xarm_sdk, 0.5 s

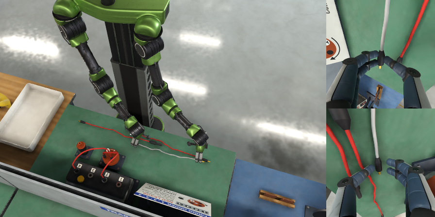R 336 193 32, 22 -14 -96, 97 -4 23, 26, tips 0 -22 145, 12 21 146, -12 21 146. L 344 627 78, 44 13 -89, -90 1 -44, 10, tips 0 14 144, 12 -13 146, -12 -12 146. Base. Camera 1087 631 1852, -50 -16 -85, -31 95 0
right.set_servo_cartesian([336.3, 193.2, 31.5, 166.5, 7.4, 86.0])
right.set_gripper_position(173)
right.move_thumb(0.0, -21.7, 144.7)
right.move_index(11.5, 21.0, 146.2)
right.move_middle(-11.5, 21.0, 146.0)
left.set_servo_cartesian([343.9, 627.2, 77.6, -153.8, 6.6, -87.1])
left.set_gripper_position(65)
left.move_thumb(0.0, 14.2, 143.8)
left.move_index(11.5, -12.7, 146.0)
left.move_middle(-11.5, -12.2, 146.0)
base.move(0.0, 0.0, 0.0)

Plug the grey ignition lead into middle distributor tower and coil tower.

right.set_servo_cartesian([335.7, 193.8, 18.5, 172.1, 7.2, 86.1])
right.set_gripper_position(198)
right.move_thumb(0.0, -23.7, 144.9)
right.move_index(11.5, 22.7, 146.4)
right.move_middle(-11.5, 22.8, 146.2)
left.set_servo_cartesian([343.5, 626.9, 77.9, -153.8, 6.6, -87.1])
left.set_gripper_position(0)
left.move_thumb(0.0, -1.4, 137.3)
left.move_index(11.5, 2.0, 139.8)
left.move_middle(-11.5, 2.6, 139.9)
base.move(-0.2, 0.1, 0.0)
